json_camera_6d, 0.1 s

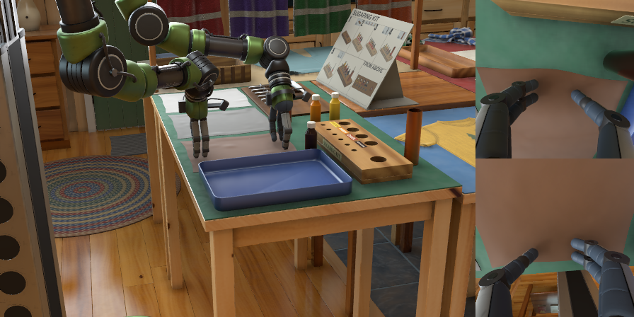R -105 -29 1651, 2 93 36, 23 35 -91, 50, tips 0 -34 145, 12 33 146, -12 33 146. L 120 -52 1693, 3 93 36, 23 35 -91, 50, tips 0 34 145, 12 -33 147, -12 -33 147. Base. Camera 1389, -3 -93 -36
{"right": {"position": [-0.105, -0.029, 1.651], "rotation": [0.973, -0.102, 0.207, 0.230, 0.345, -0.910], "gripper": 0.050, "thumb": [0.000, -0.034, 0.145], "index": [0.012, 0.033, 0.146], "middle": [-0.012, 0.033, 0.146]}, "left": {"position": [0.120, -0.052, 1.693], "rotation": [0.974, -0.108, 0.200, 0.225, 0.346, -0.911], "gripper": 0.050, "thumb": [0.000, 0.034, 0.145], "index": [0.012, -0.033, 0.147], "middle": [-0.012, -0.033, 0.147]}, "base": [0.000, 0.000, 0.000]}

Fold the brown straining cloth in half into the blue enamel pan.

{"right": {"position": [-0.106, -0.028, 1.652], "rotation": [0.973, -0.102, 0.206, 0.229, 0.347, -0.910], "gripper": 0.051, "thumb": [0.000, -0.035, 0.145], "index": [0.012, 0.033, 0.146], "middle": [-0.012, 0.033, 0.146]}, "left": {"position": [0.120, -0.050, 1.695], "rotation": [0.974, -0.108, 0.199, 0.225, 0.346, -0.911], "gripper": 0.050, "thumb": [0.000, 0.035, 0.145], "index": [0.012, -0.033, 0.147], "middle": [-0.012, -0.033, 0.147]}, "base": [0.000, 0.000, 0.000]}
